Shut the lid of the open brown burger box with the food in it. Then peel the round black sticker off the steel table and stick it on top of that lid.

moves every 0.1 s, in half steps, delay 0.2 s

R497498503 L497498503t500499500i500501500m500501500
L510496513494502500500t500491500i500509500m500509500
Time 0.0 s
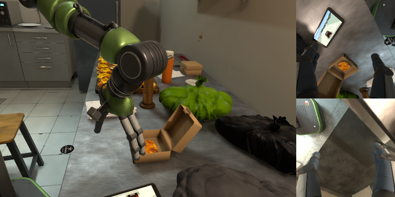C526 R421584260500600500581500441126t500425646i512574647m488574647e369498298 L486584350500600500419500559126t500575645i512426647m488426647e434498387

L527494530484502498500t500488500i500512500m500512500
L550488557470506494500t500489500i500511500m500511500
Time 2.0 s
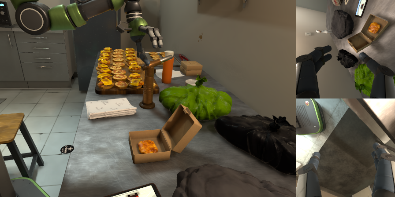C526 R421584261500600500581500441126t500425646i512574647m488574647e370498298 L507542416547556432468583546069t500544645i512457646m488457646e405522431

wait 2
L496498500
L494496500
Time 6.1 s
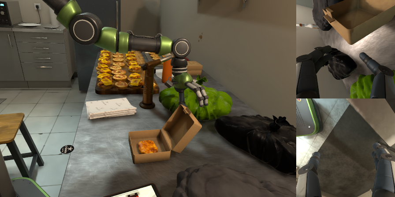C526 R421614261500600500581500441126t500425646i512574647m488574647e369528298 L552589401542561433467579552069t500544645i512457646m488457646e449526429

L423438466
L409432474
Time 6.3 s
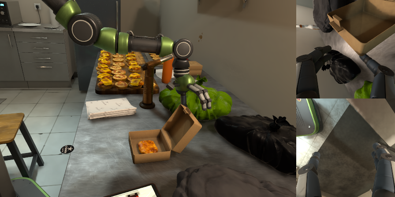C526 R421614260500600500581500441126t500425646i512574647m488574647e369528298 L550586398542562433467579552069t500544645i512457646m488457646e445530426

L402440471500502500500
L396452464
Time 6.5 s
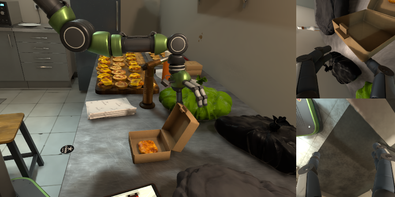C526 R421614261500600500581500441126t500425646i512574647m488574647e369528298 L541579395542562434467579552069t500544645i512457646m488457646e438536425

L393470454
L392488447
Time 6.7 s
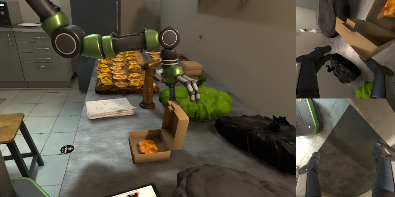C526 R421614261500600500581500441126t500425646i512574647m488574647e369528298 L535577393542562434467579552069t500544645i512457646m488457646e431541425

L393508444
L398524443
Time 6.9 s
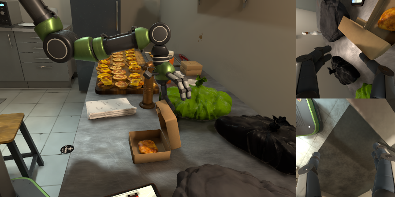C526 R421614261500600500581500441126t500425646i512574647m488574647e369528298 L526575389542562434467579552069t500544645i512457646m488457646e424545423

L409538448
L424546454
